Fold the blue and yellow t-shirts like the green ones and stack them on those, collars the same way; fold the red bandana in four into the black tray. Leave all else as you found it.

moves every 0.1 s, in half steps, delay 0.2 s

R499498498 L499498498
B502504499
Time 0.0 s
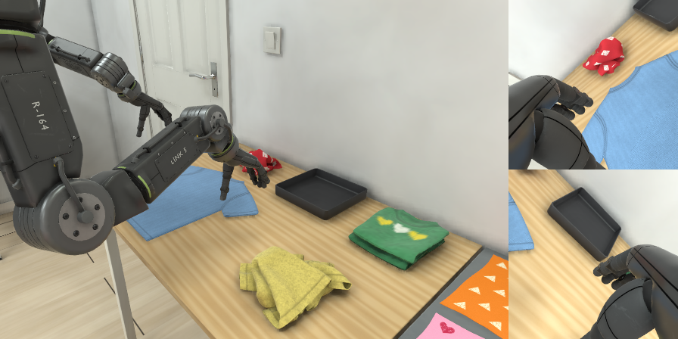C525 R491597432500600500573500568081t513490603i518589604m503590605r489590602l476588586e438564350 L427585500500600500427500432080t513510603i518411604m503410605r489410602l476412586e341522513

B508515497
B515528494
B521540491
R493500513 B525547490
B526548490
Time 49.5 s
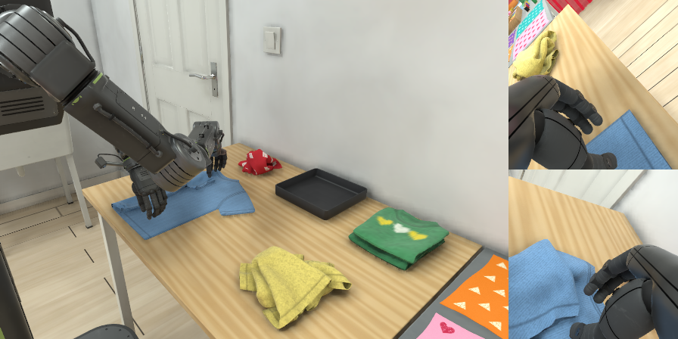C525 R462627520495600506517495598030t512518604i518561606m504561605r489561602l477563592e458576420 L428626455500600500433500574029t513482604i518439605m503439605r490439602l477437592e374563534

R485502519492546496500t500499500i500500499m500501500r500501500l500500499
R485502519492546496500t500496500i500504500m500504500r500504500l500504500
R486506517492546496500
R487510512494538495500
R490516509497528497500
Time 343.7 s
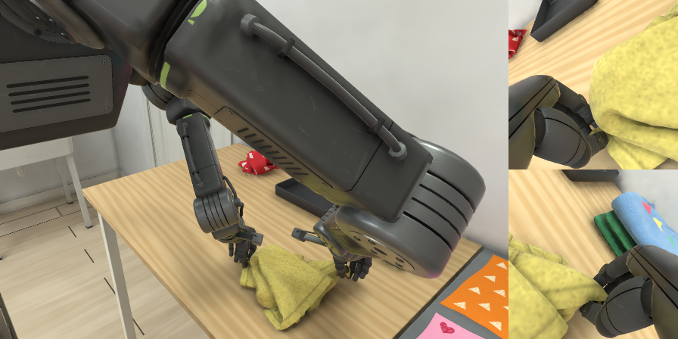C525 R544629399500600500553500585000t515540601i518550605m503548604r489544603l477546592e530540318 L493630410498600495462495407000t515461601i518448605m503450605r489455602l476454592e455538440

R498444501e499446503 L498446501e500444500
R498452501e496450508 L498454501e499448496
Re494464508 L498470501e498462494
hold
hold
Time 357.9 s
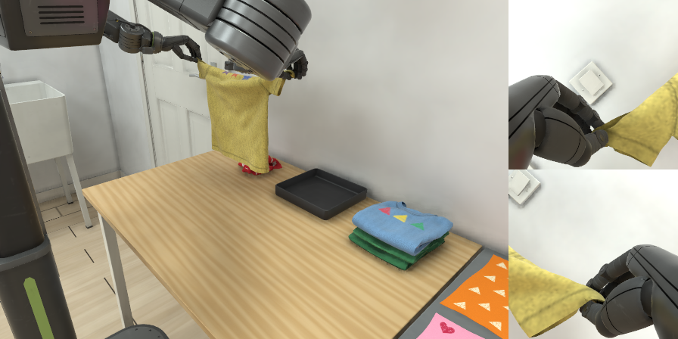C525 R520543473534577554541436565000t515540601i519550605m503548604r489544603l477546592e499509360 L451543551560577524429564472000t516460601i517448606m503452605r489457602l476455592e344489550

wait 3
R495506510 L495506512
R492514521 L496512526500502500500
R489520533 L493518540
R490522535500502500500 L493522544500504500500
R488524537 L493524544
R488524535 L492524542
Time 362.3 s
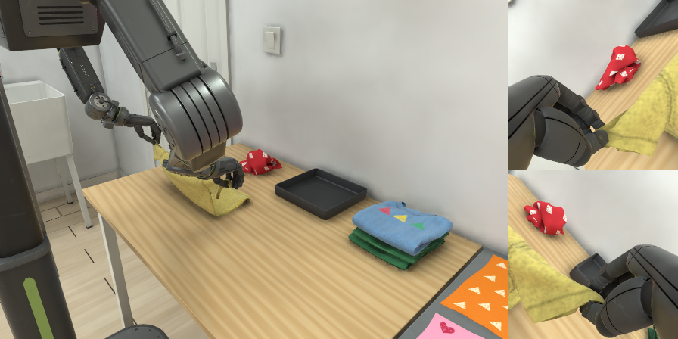C525 R480608455518594528552467579000t515540601i519550605m503548604r489544603l477546592e480535362 L413608535531594511411533468000t516461601i517448606m503453604r489457602l476455592e347511545

R457544463491500505500 L459544462497500509500
R459544462491500505500 L460542464497500509500
R460542464493500504500e483508499 L460542464497500509500
R460538466494500506500 L462538466497500509500
R463536468493500504500 L462536466e494524481
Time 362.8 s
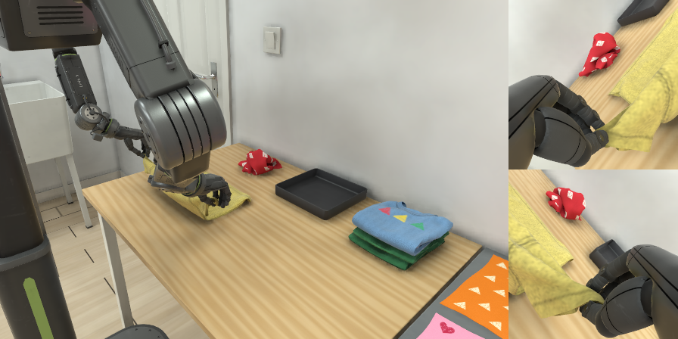C525 R473616448515596523553472580000t515540601i519550605m503548604r489544603l477546592e475537361 L406616529526596510410528467000t516461601i517448606m503453604r489457602l476455592e348516543

R463534468493500504500 L465532467498500507500
R465532469495500504500 L463530469498500507500
R465528469495500504500 L463530469498500507500
R466528471495500504500 L465528469498500507500
R466528471495500504500 L468528470498500507500
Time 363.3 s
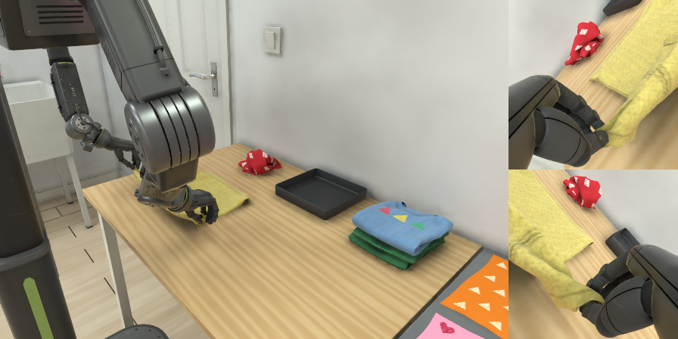C525 R465625441512598518553478582000t515540601i519550605m503548604r489544603l477546592e471539361 L397625522521598508408522467000t516461601i517448606m503453604r489457602l476455592e347521539

R468528472495500504500 L470526472498500507500
R477520480 L477520480
hold
R494504494
hold
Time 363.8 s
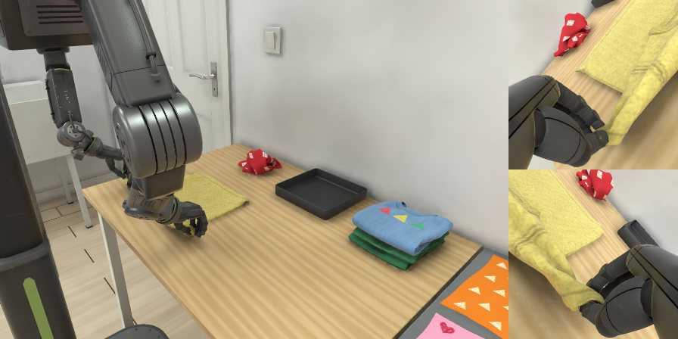C525 R458630436510598515554482582000t515540601i519550605m503548604r489544603l477546592e467541361 L391630517517598506407518467000t516461602i517448606m503453604r489457602l476455592e347525536

hold
hold
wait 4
R503506501496500501500 L503506501499500503500
R505512503493500504500 L504512505498500507500
R507516502492500507500 L506516506497500509500
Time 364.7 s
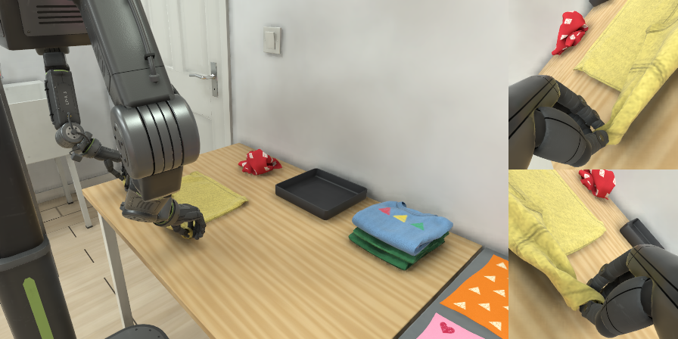C525 R457631436509598515554483582000t515540601i519550605m503548604r489544603l477546592e467541361 L390631516516599506407517467000t516461602i517448606m503453604r489457602l476455592e347525536

R507518502492500507500 L506516506495500510500
R506512500493500504500t499506497i499491496m500500499r500504500l499504500 L506512505496500508500t499492496i500511496m500501499r500495501l500496501
Rt498490502i499502499m500507501r500510500l500508500 Lt497508501i500500498m500493500r500489501l500489501
R502502499t497479504i499509500m500512501r500515500l500515500 L500502500t497520503i500492499m500487501r500486500l500486500
Rt498477504i499511500m500512501r500510499l500511500 Lt497522503i500490500m500487501r501490499
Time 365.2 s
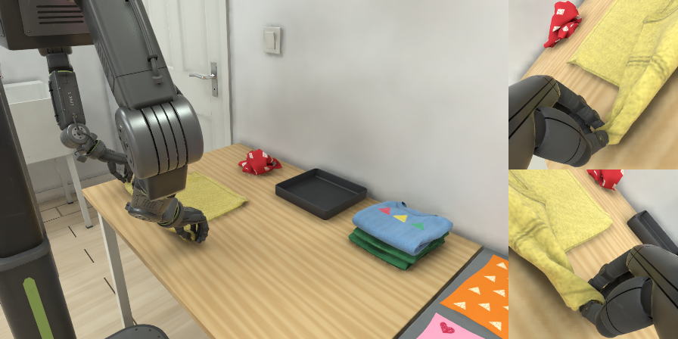C525 R459634436506599510555489583000t515540601i519551605m503548604r489546603l476548592e468541362 L391634517511599504407511466000t516461602i518448606m503452604r489455602l476453592e349526536

Ri500509501r500508500l501508500 Lr500491499l501494499
Rt500493500m500503500r500504500l500504499 Lt499507500i500496500m500497500r500494500l501495500
Rt500499500
Li500501500
Rl500501500
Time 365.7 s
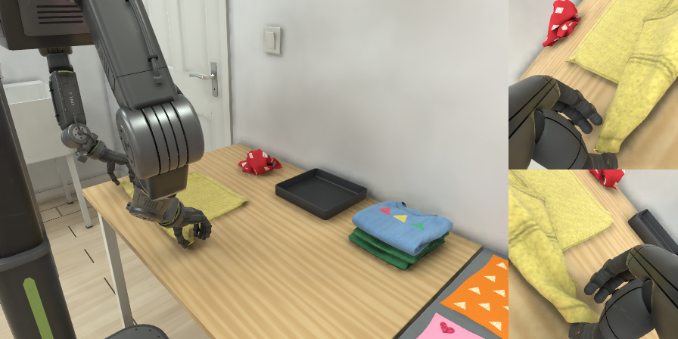C525 R459634436506599509554489583031t513517604i518561605m503561605r489560602l477561592e468542363 L391634518510599503407511466031t513483604i518439605m503439605r489440602l477439592e349526536

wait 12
R499502498
hold
hold
hold
R505490496 L496490508
R512482492 L494482514
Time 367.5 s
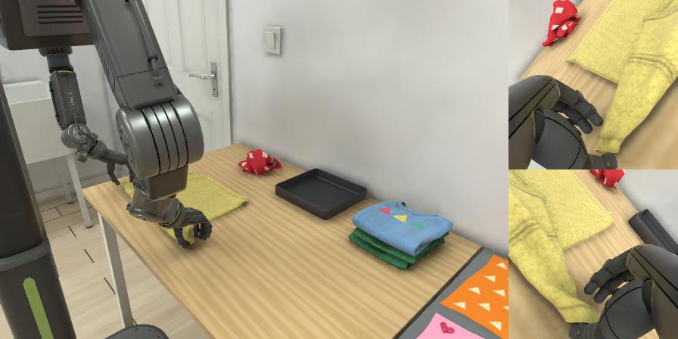C525 R459634436506599509554489583030t513518604i518561605m503561605r489561602l477563592e468542363 L391634518510599503407511466030t512482604i518440605m503439605r489439602l477437592e349526536

R519474488 L489476520
R523472487 L492472521
R524466497 L503466522e491468519
R526460511 L515458522
R525456521 L525454521
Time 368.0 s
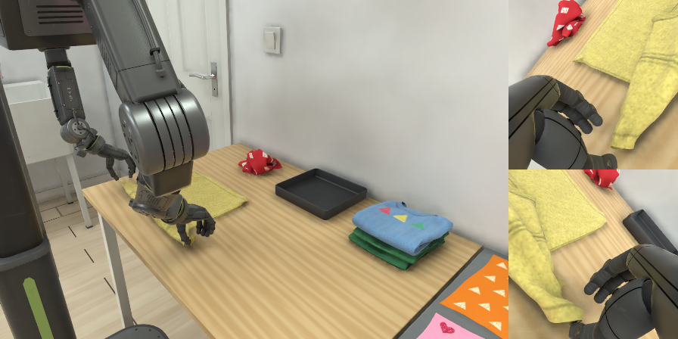C525 R462630434506599509554489583030t513518604i518561605m503561605r489561602l477563592e470539361 L390630521510599504407511466030t512482604i518440605m503439605r489439602l477437592e347523538

R525456526e532482503 L529454520
R519466519 L523466514
hold
hold
hold
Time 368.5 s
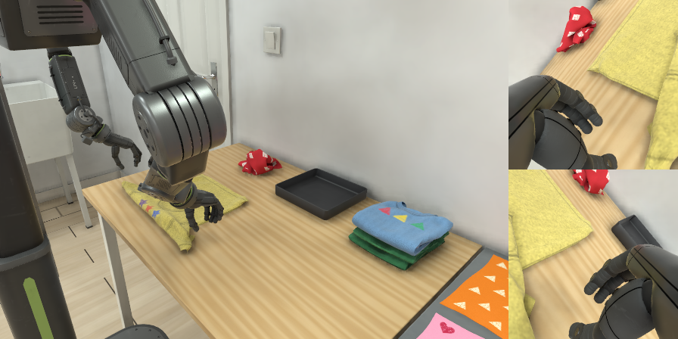C525 R466623438506599509555489583030t513518604i518561605m503561605r489561602l477563592e475536360 L395622525510599504407511466030t512482604i518440605m503439605r489439602l477437592e345516542

hold
hold
R509500537496498501500t500502500i500499500r500499500l500499500 L537500505499500504500t500498500i500502500r500501500l500501499
R519502576495496504500t500508499i500496500m500498500r500498500l500497500 L574502510498500507500t501492499i500505499m500502499r500503500l500502499
R525502607493496504500t500502500i500499500m500500501 L607502513498500507500t500499500i500501500m500501500e565514515
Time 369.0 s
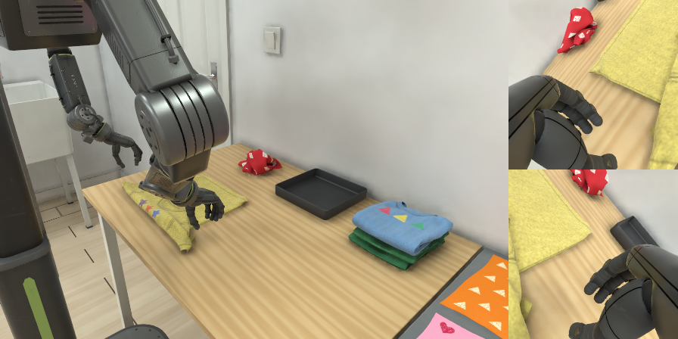C525 R467622438506599509554489583030t513518604i518561605m503561605r489561602l477563592e476535360 L395622525510599503407511466030t512482604i518440605m503439605r489439602l477437592e345515542

R529502621493496504500t500509498i500495499m500497500r500497500l500497500 L620502515496500508500t501492499i500504499m500503500r500503500l499502500
R530502625493496504500t500499500i500498500m500498500 L624502516497500509500t500501501i500500501m500501501
R528502625493494504500t500502500i500498500m500499500r500497500l500498500e524522610 L622502515497502509500t500499500i500501500r500502500l500503500
R527502620491494505500t501508498i500495499m500497499 L619502511497502509500t500492498i500505499m500503499
R526504611493494504500t500499500i500499500m500499500 L612506511498500507500t499500500i500502500m500501500
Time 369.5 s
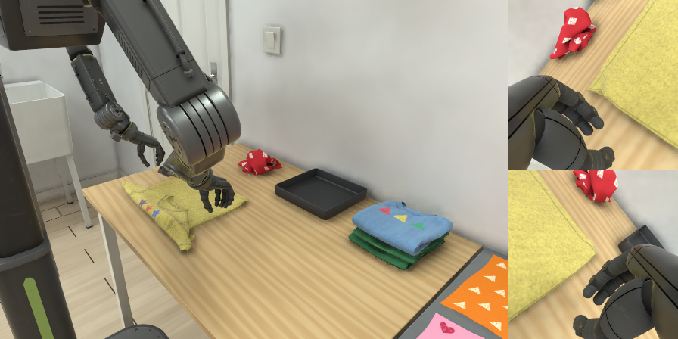C525 R472623459503600504553495585020t513525604i518557605m503558605r489557602l476559592e479541374 L415623528505600501406505466022t513477604i518444605m503441605r489443602l477440591e356518544

R526512599495496504500t501508498i500495499m500497499 L600512513500500506500t500491498i500505499m500503499e591512497
R525518587t499494502i500502501m500499501 L588518513t500504502i500498501m500501501e585516490
R524526572t500502500i500499500m500499500 L577524512
R523530562t499494502i500503501 L568530510500500500500m500501500
R522532558 L564532510
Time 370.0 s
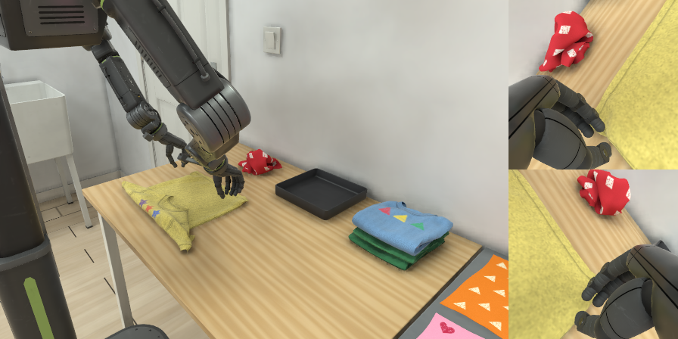C525 R478626480500600500550500587015t513527604i518554605m503556605r489556602l476558592e482544394 L436626530500600500406500466015t513473604i518447605m503444605r489444602l477442591e374520544

R520532552 L557532509t500501500
R514528538t500498500 L540530507
R507524521 L524524503
R502520508 L508520500
R500518500 L501518497
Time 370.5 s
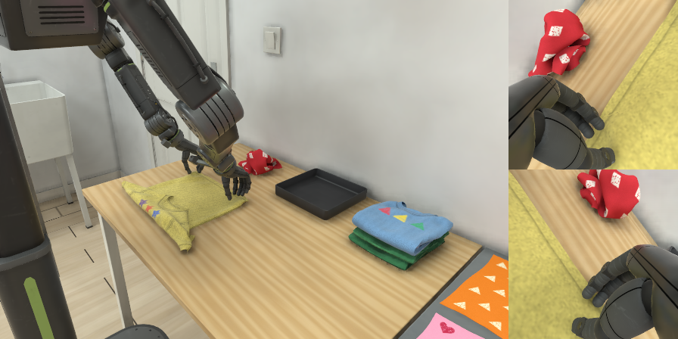C525 R482632490500600500550500587020t512523605i518556606m503556605r489556602l476558592e478545407 L447632532500600500406500466019t513477605i518445606m503445605r489444602l477442591e385526539

R497518499 L499520498
R501518497 L500518500
R508512504 L506512505
R514506510 L512506511
R521502514 L519502515
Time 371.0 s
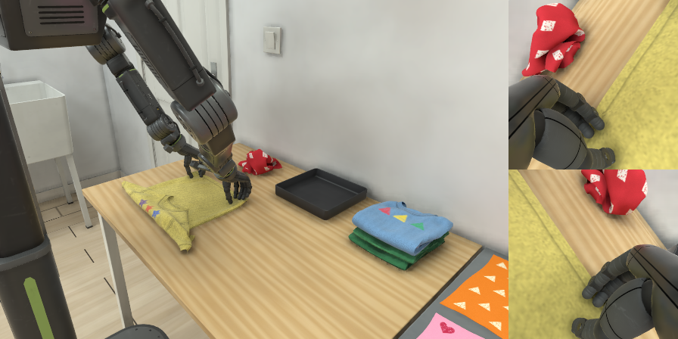C525 R482636491500600500550500587020t512523604i518556606m503556605r489556602l476558592e476546410 L448636532500600500406500466019t513477605i518445606m503445605r489444602l477442591e386529536

R524502518 L522500518
R525502520t500501500 L524500522i500499500e525498494
R525502520i500501500m500500501 L524500522
R526502517 L524500522
R526500517t500502500 L523500520i500498500
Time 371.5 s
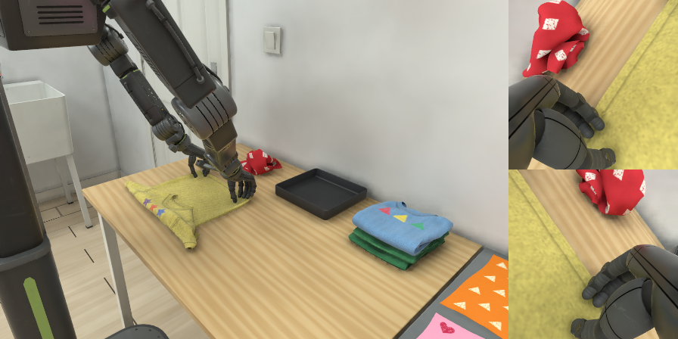C525 R486637494500600500550500587021t513522605i518555605m503556605r489556602l476558592e475546415 L451637536500600500406500466020t513477605i518445605m503445605r489444602l477442591e389530534

R526502517 L523500520
R524500518 L522498518t499499499
R518490511t499503499 L515488514m500499501
R508478506i500502500m500502500e519488500 L509476508
R503468501i500501500 L503466501
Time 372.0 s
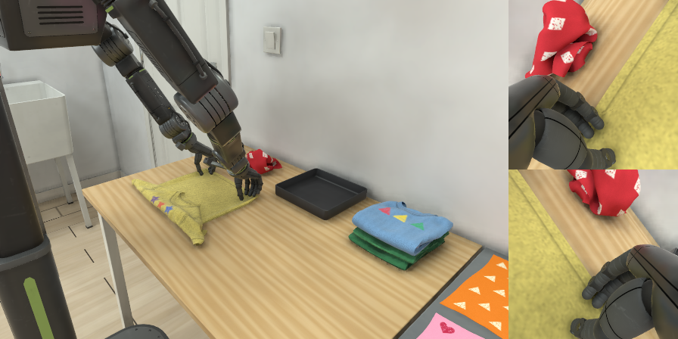C525 R490637497500600500550500587020t513522605i518555605m503555605r489556602l476558592e476544420 L455637539500600500406500466020t513477605i518444605m503445605r489444602l477442591e393530533

R497464497t500499500 L497464497i500501500
R496472495i500499500m500499500 L494472495t500500501
Rm500499500
hold
hold
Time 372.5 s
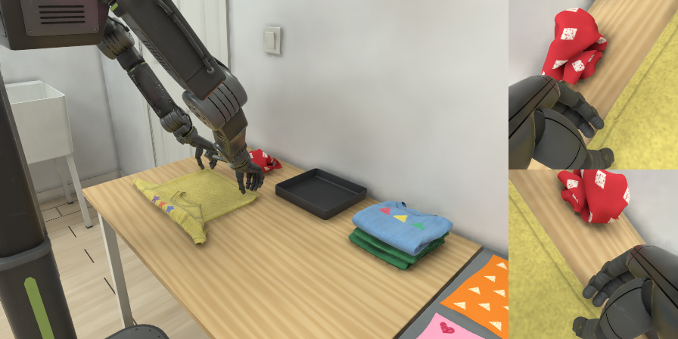C525 R492632498500600500550500587020t512524604i518556605m503556605r489556602l476558592e480542418 L456631540500600500406500466020t512477604i518444605m503444606r489444602l477442591e393526537

hold
L499498498
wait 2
R499498496
L499498498
hold
R499498498
hold
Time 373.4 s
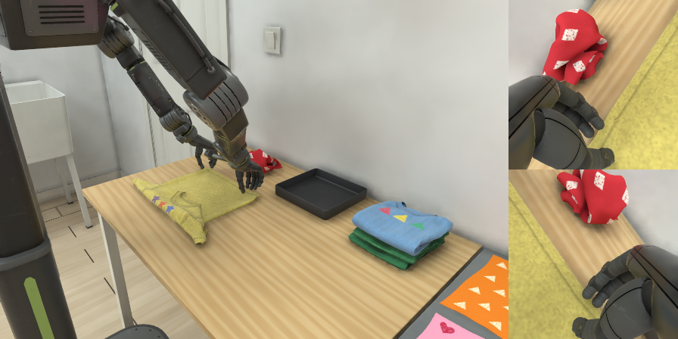C525 R491631498500600500550500587019t512523604i518556605m503556605r489556602l476558592e480542417 L456631540500600500406500466020t512477605i518444605m503444606r489444602l477442591e393525537

hold
R473498487502498499500 L490498468501502497500
R447500477502496499500 L479500438501504497500e486504502
R425500467504494499500 L471500413501508497500e481508500
R417502461504492499500 L466500404501508496500e482512497
R419504460504492499500 L467502406501508496500
R423506461504492499500 L466506412501508496500
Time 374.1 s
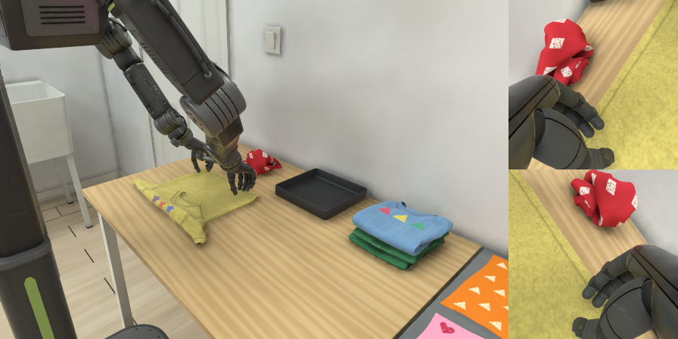C525 R484631495500600501548499588019t512523604i518556605m503556605r489556602l476558592e479544413 L453631531501600501405501469020t512477605i518444605m503444606r489444602l477442591e391526538

R432510464 L466512425
R441516466502496499500 L466516437
R450520465e477514480 L464520451
R456522466e480512483 L462520457
R458516465 L459516462
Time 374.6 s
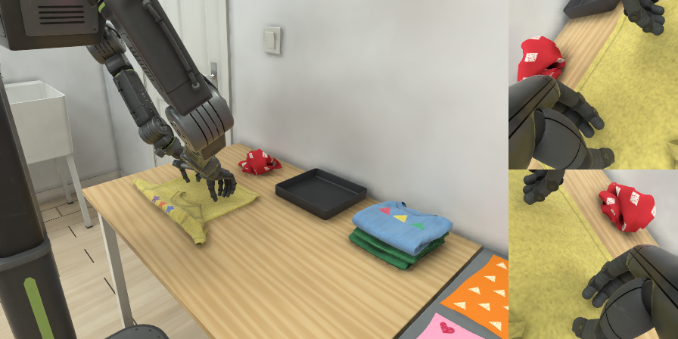C525 R470633488501600503544497590019t512523604i518555605m503556605r489556602l476558592e474548405 L447633516503600501404503472020t512477605i518444605m503444606r489444602l477442591e387529536

R457510463 L457510463
R457504461 L457504461e480508496
R457500461 L455500462e480506498
R455498462 L455498462e480506498
R455500462 L455498462e478506496
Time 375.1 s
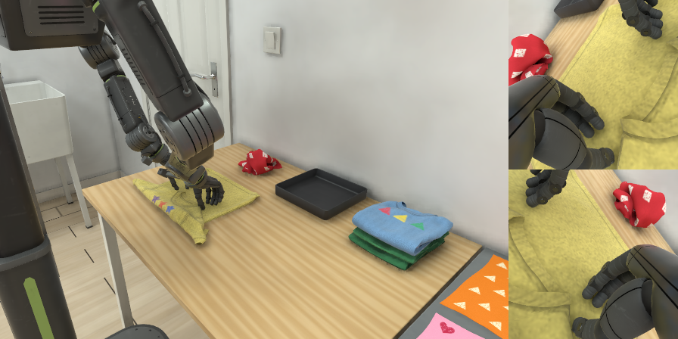C525 R462636481501600503544497590019t512523604i518555605m503555605r489556602l476558592e470550400 L439635509503600501404504473020t512477605i518444605m503444606r489444602l477442591e382533534

R457500461 L457498461e478508496
R457498461 L455498462e477508494
R458498461 L455498462e477508494
R458496461 L455498462e477508494
R458498459 L457498463e479508494
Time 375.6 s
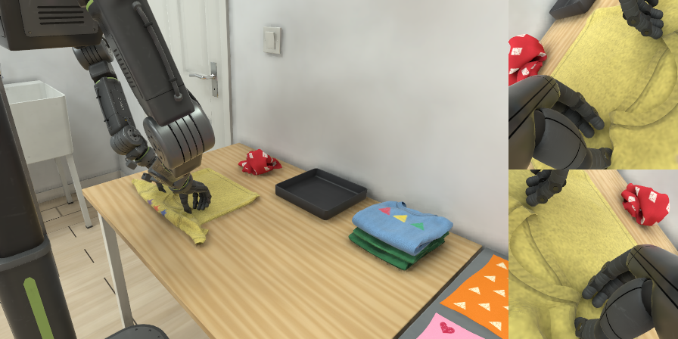C525 R454636475501600503544497590019t512523604i518555605m503556605r489556602l476558592e467551394 L431635503503600501404504472020t512476605i518444605m503444606r489444602l477442591e378534533

R458498461 L455498464e479508492
R457498461 L455498464
R457498463 L455498464
R459498462 L458498465
R462498464 L461498468
